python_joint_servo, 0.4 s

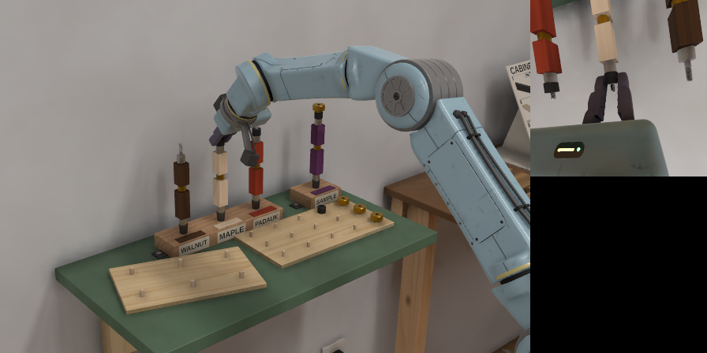R joints 6 43 12 63 -25 38 -1, 815 -5 1086, 68 0 -74, 0 100 -1, 17. Torso joints 493. Base. Camera -317 831 1598, 70 -60 -39, -64 -77 1
arm.servo_j([0.112, 0.751, 0.212, 1.103, -0.434, 0.656, -0.019])
arm.gripper.move(0.017)
torso.move(0.493)
base.move(0.000, 0.000, 0.000)

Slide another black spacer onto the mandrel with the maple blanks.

arm.servo_j([0.115, 0.750, 0.217, 1.105, -0.428, 0.656, -0.021])
arm.gripper.move(0.027)
